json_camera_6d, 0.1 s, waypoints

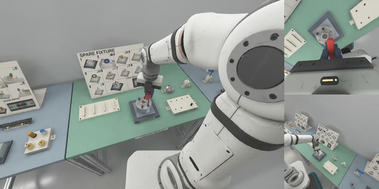R 36 0 611, 0 65 76, 97 19 -17, 17. Camera 1489, 0 -65 -76
{"arm": {"position": [0.036, 0.000, 0.611], "rotation": [0.253, -0.734, 0.631, 0.967, 0.192, -0.165], "gripper": 0.017}}

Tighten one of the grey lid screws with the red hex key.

{"arm": {"position": [0.035, 0.000, 0.610], "rotation": [-0.478, -0.661, 0.578, 0.878, -0.363, 0.312], "gripper": 0.000}}
